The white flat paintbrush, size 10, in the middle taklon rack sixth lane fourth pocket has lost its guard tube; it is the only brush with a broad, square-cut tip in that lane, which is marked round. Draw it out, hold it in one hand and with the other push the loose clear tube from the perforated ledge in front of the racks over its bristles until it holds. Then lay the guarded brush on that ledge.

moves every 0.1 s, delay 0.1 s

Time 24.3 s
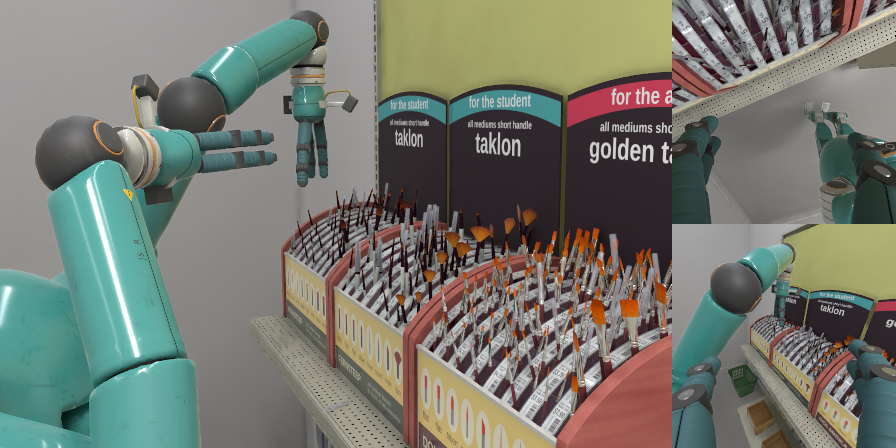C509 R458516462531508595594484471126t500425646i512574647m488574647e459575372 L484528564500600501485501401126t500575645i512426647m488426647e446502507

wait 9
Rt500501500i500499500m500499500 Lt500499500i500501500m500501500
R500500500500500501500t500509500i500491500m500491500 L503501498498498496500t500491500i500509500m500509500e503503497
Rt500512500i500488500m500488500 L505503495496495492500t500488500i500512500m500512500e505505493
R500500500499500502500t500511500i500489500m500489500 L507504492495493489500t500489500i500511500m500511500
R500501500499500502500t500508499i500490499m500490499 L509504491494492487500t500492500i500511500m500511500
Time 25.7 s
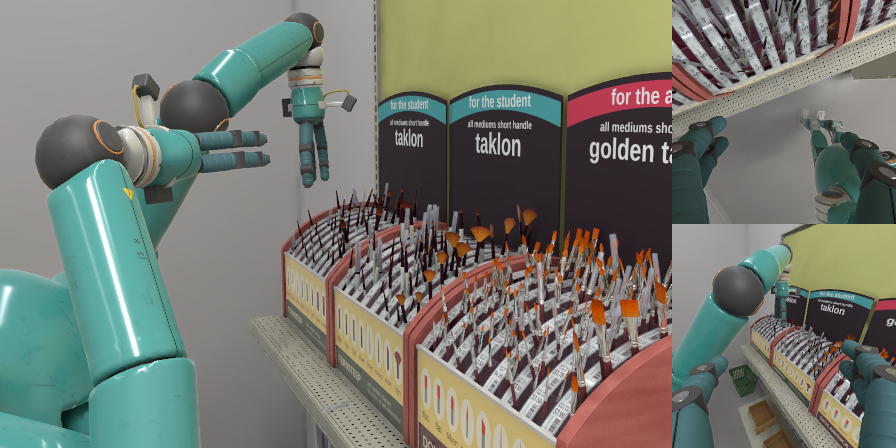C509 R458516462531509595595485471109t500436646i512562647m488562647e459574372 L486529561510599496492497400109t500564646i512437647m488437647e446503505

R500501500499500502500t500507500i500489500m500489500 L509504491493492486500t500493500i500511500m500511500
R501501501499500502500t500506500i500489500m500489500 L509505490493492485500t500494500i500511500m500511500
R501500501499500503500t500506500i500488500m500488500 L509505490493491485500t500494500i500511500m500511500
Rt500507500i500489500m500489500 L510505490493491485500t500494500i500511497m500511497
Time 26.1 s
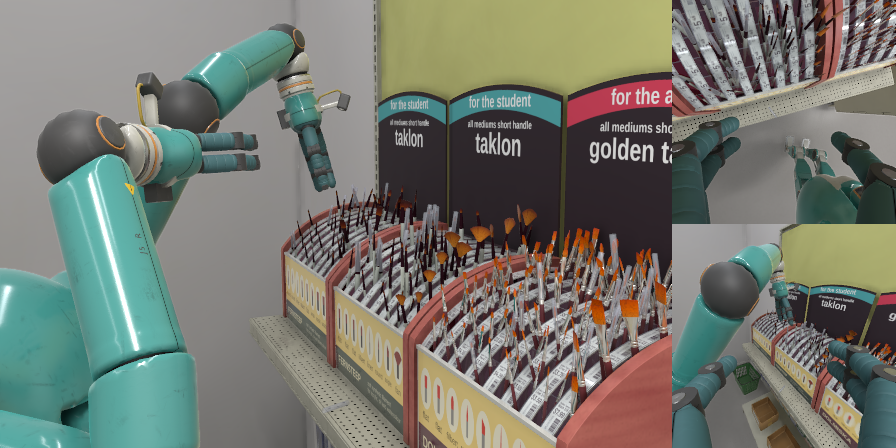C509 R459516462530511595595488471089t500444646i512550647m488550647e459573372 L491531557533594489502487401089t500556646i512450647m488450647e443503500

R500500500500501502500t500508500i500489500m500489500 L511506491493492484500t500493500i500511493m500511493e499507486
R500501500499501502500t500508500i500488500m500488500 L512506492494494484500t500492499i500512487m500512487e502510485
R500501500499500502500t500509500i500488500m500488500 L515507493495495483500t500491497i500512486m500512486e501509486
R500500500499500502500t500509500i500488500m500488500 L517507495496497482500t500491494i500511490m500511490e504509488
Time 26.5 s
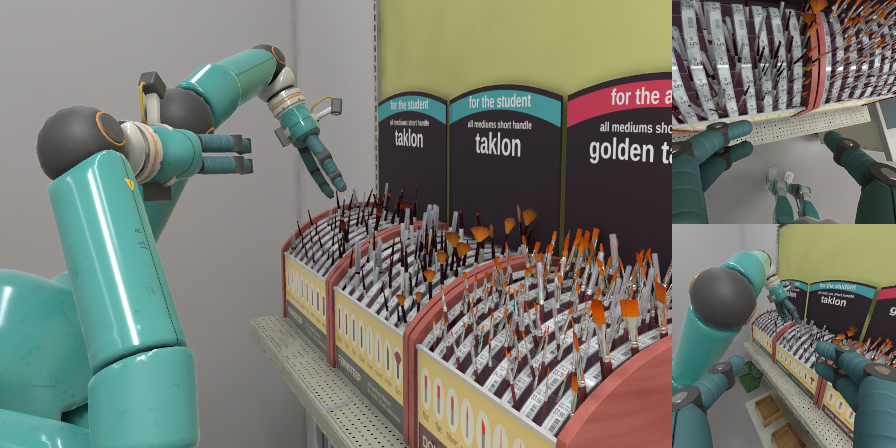C509 R459516462530513594595491471066t500453646i512536647m488536647e459572372 L497534553556582485508477403064t500547645i512466635m488466635e443506493

R500500500500500502500t500509500i500488500m500488500 L519508498499500482500t500491491i500511495m500511495e510512491
R501500500500500502500t500510500i500488500m500488500 L522509501501503482500t500489488i500510499m500510499e510510495
R502501500499500502500t500512500i500494500m500494500 L523510504503505483500t500489489i500512500m500512500
R500500501499500502500t500512500i500494500m500494500 L523508506504506483500t500491493i500505500m500505500e513507504
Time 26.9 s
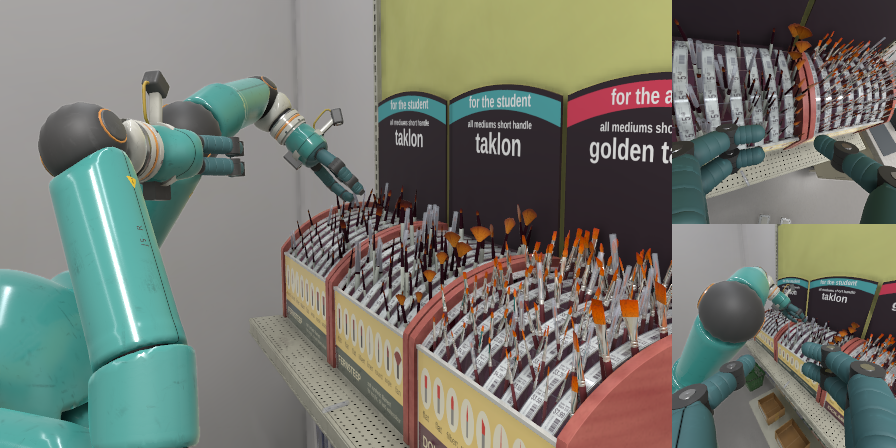C509 R459516462530515594595494471041t500465646i512523647m488523647e459571372 L507537553575564483498476403038t500533633i512478631m488478631e447510491

Rt500513500 L523508508506508484500t500493497i500505500m500505500e521511508
R500500500500500501500t500504499i500496499m500496499 L523508509507508485500t500494499i500503500m500503500e521510511
R501500500499500501500t500512496i500489497m500489497 L522508508507508487500t500495500e515505513
R501500500499500502500t500503499i500498499m500498499 L520507507506508488500t500492500
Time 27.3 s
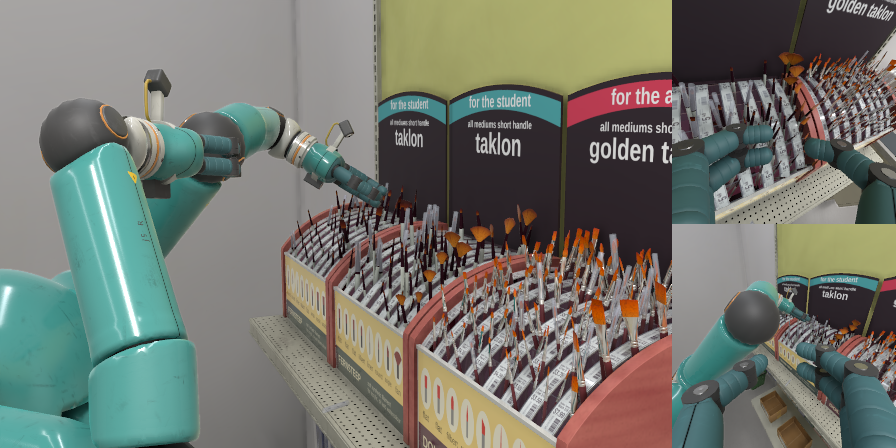C509 R459517462530516594595495471025t500476645i512518646m488518646e459570372 L517540557585549478482488402025t500526629i512483631m488483631e455514495

Rt500510497i500494498m500494498 L517505506505507489500
R500500500500500501500t500499502i500505502m500505502 L514504506505506491500t500494500
R500501500 L512504505504504493500t500500499i500501500m500501500
R500501500500501501500 L509503503503503494500t500498498i500503498m500503498
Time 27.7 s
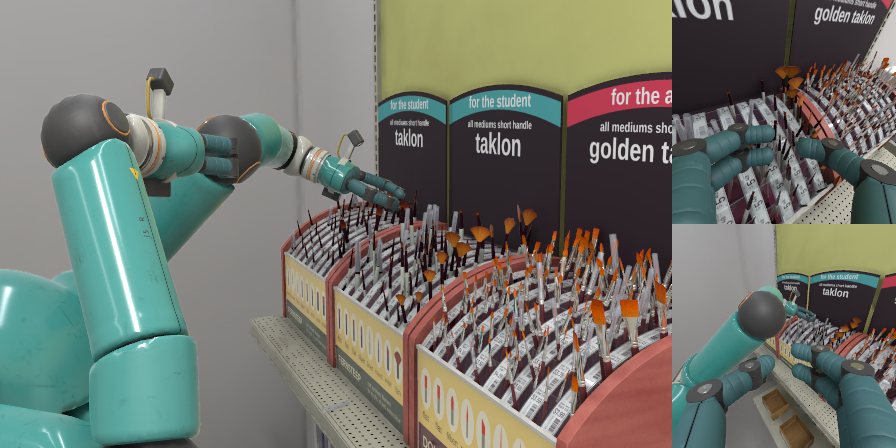C509 R459517463529517594596497471020t500480645i512518646m488518646e459570372 L524542559589538474472498404018t500519630i512484631m488484631e459515501

Ri500502500m500502500 L505502502t500500499i500501500m500501500
Lt500496499i500502499m500502499
R500500500 Lt500498501i500498501m500498501
Lt500499501
L502500498
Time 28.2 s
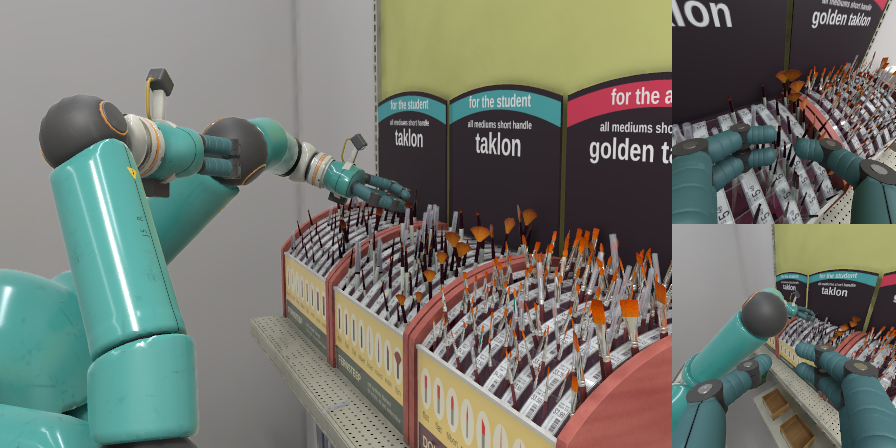C509 R459517462530517594595497470024t500479646i512520646m488520646e459570372 L525542560589536473471500404015t500517629i512484630m488484630e460516502

L511502493500501500500
L522505487
L531506483
L534506482
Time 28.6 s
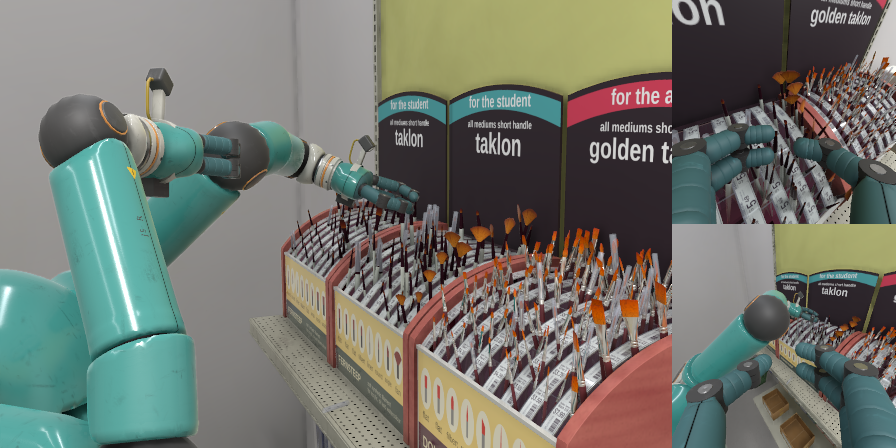C509 R459517463530517594595497470024t500479646i512520646m488520646e459570372 L531544556589536472470500405017t500517629i512484631m488484631e462519499

L531506483e504510492
L526505485
L521504488
L517504491
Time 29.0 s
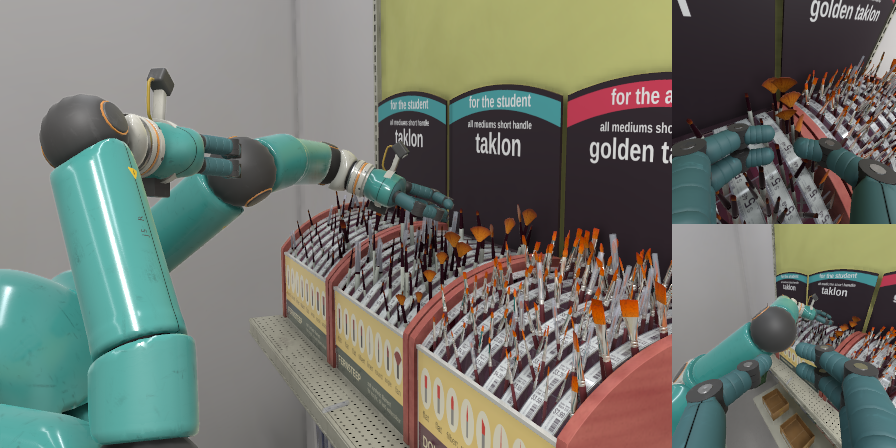C509 R459517463530517594595497470024t500479646i512520646m488520646e459570372 L544546549589536472470500405017t500517629i512484631m488484631e464524496

L510502495499500500500
hold
hold
hold
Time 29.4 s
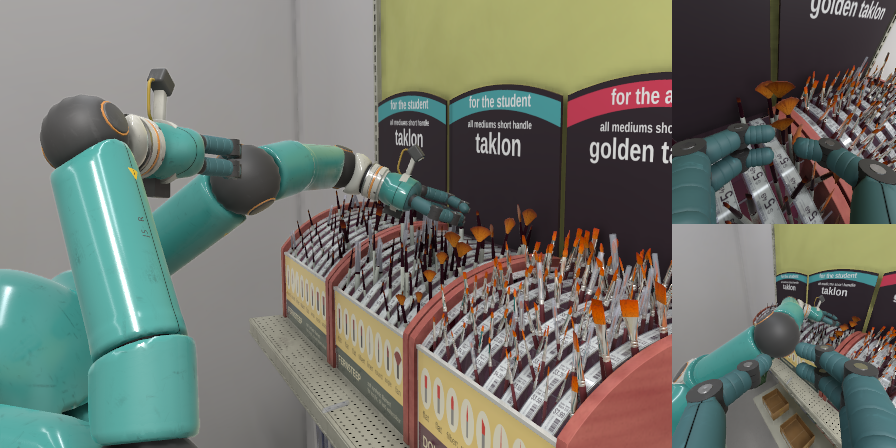C509 R459517463530517594595497470024t500479646i512520646m488520646e459570372 L548547547589536472470500405017t500517629i512484631m488484631e465525495

hold
L500501502
L499502504500500499500
L498503505
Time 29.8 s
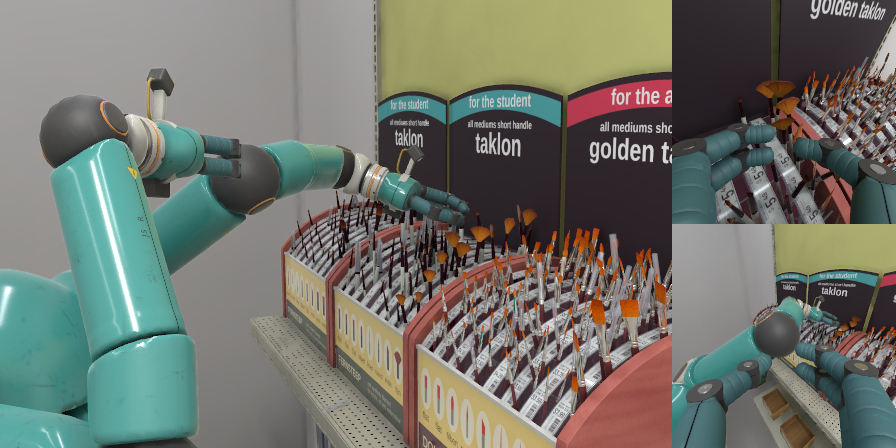C509 R459517462530517594595497470024t500479646i512520646m488520646e459570372 L548547548589535472470500405017t500517629i512484631m488484631e465525496

L498503505
L498503505501500500500
L498503505
L499503504
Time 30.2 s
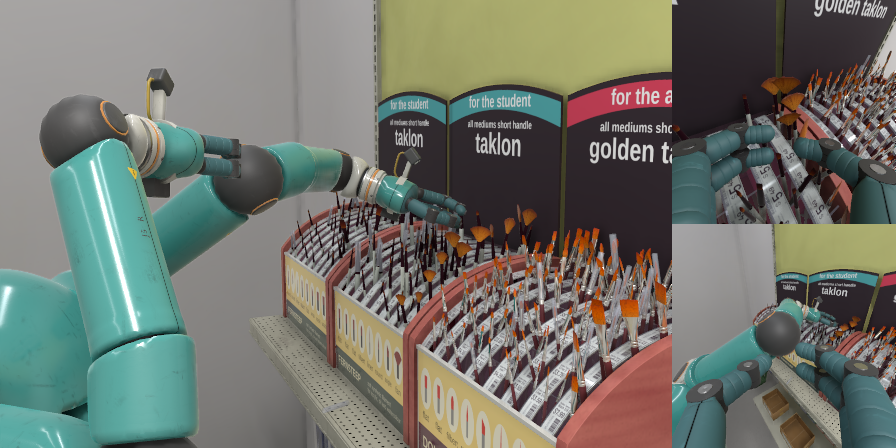C509 R459517463530517594595497470024t500479646i512520646m488520646e459570372 L547548550589535472470501405017t500517629i512484631m488484631e466525497

L499503504500500499500
L499503504
L499503505
L499504505
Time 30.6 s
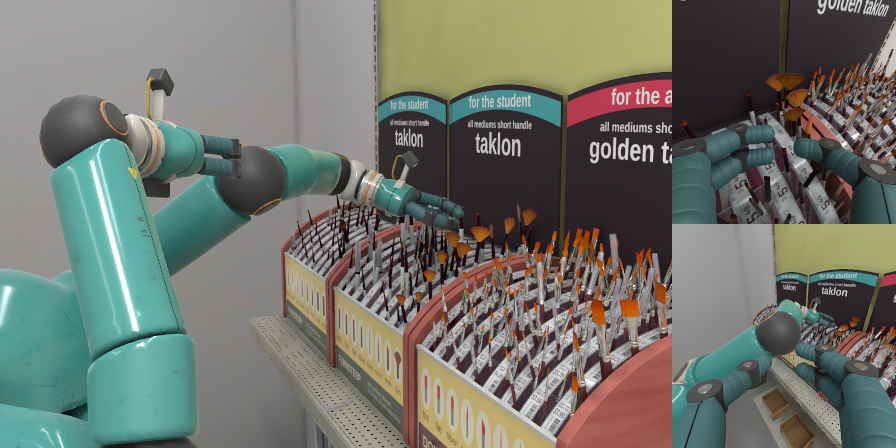C509 R459517462530517594595497470024t500479646i512520646m488520646e459570372 L546549552590535472470501405017t500517629i512484631m488484631e467525498

L499504504
L499504504500500499500
L499504503
L499505503
